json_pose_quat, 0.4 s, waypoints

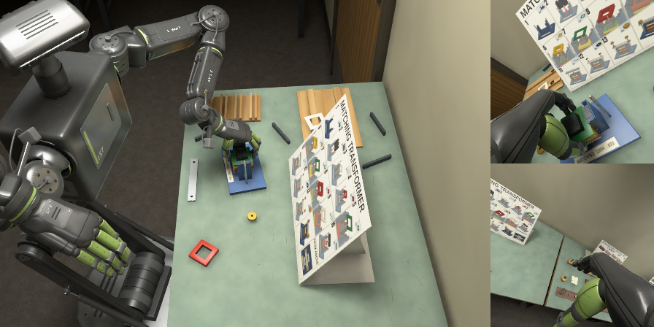R 286 -400 499, 0 0 -100, 100 0 0, 96, tips 15 -12 123, 21 106 124, 4 106 125, -13 107 122, -28 104 102. L 381 193 72, 3 1 -100, -92 -39 -3, 57, tips 15 -10 125, 24 -82 125, 6 -82 126, -10 -41 60, -22 -40 54. Base. Camera 673 -770 1234, -18 62 -77, 98 21 -6
{"right": {"position": [0.286, -0.400, 0.499], "rotation": [0.001, -0.707, -0.707, 0.000], "gripper": 0.096, "thumb": [0.015, -0.012, 0.123], "index": [0.021, 0.106, 0.124], "middle": [0.004, 0.106, 0.125], "ring": [-0.013, 0.107, 0.122], "little": [-0.028, 0.104, 0.102]}, "left": {"position": [0.381, 0.193, 0.072], "rotation": [0.011, -0.833, 0.554, -0.009], "gripper": 0.057, "thumb": [0.015, -0.010, 0.125], "index": [0.024, -0.082, 0.125], "middle": [0.006, -0.082, 0.126], "ring": [-0.010, -0.041, 0.060], "little": [-0.022, -0.040, 0.054]}, "base": [0.000, 0.000, 0.000]}

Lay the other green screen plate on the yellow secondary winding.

{"right": {"position": [0.287, -0.401, 0.499]}, "left": {"position": [0.381, 0.193, 0.068], "rotation": [0.013, -0.832, 0.554, -0.009], "gripper": 0.061, "thumb": [0.015, -0.007, 0.125], "index": [0.024, -0.085, 0.125], "middle": [0.006, -0.085, 0.126], "little": [-0.021, -0.040, 0.054]}}
